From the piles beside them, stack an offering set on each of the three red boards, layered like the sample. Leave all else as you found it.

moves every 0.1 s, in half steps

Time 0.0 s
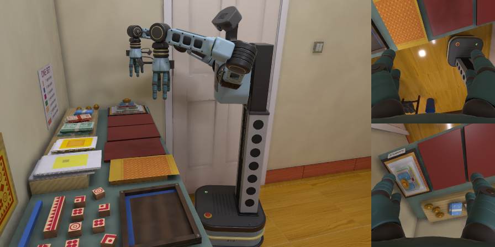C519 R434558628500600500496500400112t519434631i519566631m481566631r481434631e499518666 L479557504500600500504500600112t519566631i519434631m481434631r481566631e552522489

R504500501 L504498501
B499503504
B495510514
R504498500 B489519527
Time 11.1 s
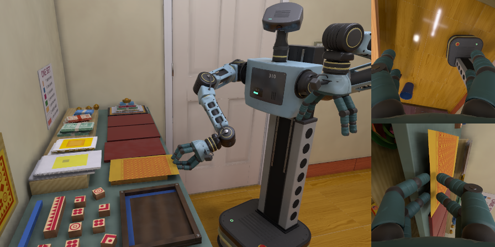C519 R495620479411541480460409491007t519489631i519512631m481512631r481488631e525559554 L597557420500600500448500585112t519566631i519434631m481434631r481566631e666521447

R499490502t500505500i500495500m500495500r500505500
R499490502i500495500m500495500r500505500
R503488503t500505500i500495500m500495500r500505500
R509470506t500505500i500495500m500495500r500505500
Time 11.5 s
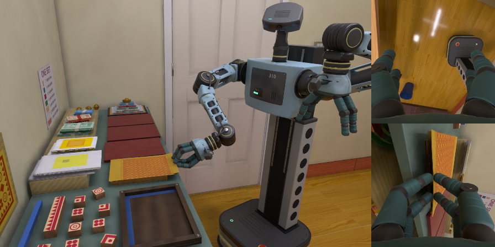C519 R495619479411541480460409491000t519492632i519508632m481508632r481492632e525558554 L597557420500600500448500585112t519566631i519434631m481434631r481566631e666521447

R517448507t500506499i500493499m500494499r500506499
R513418505t500505499i500494499m500492499r500508499
R506394502t500506498i500492497m500492497r500508497e487438512 Le496500499
R493376501t500510496i500486494m500487494r500513494e485430516
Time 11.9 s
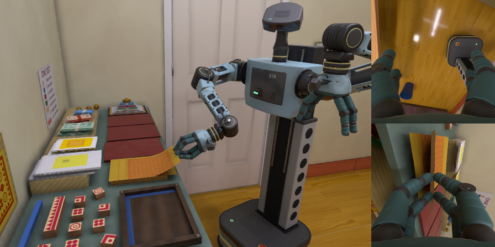C519 R497610480411541480460409491000t519492633i519508633m481508633r481492633e522552556 L597557420500600500448500585112t519566631i519434631m481434631r481566631e666522447

R483368500t500514494i500481491m500481491r500518491e488424519
R473364498
R467364496
R461364495m500482491
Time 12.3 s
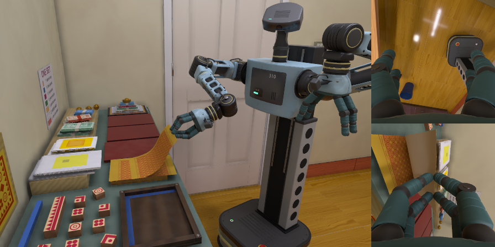C519 R493586479411541480460409491000t519493633i519508633m481508633r481492633e520540560 L597557420500600500448500585112t519566631i519434631m481434631r481566631e666522447

R456370497499500504500e499446519
R442384511498500506500e494446530
R427404531500500506500
R412434558499500508500
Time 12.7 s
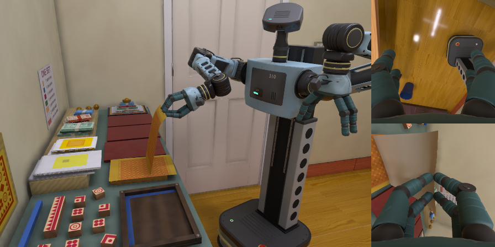C519 R484566480410539480461408491000t519493633i519508633m481508633r481492633e519531565 L598557420500600500448500585112t519566631i519434631m481434631r481566631e666522447

R405464581499498508500
R402490594496498509500e455496596
R402506599497496507500e460500600
R404512602497496507500e466504601
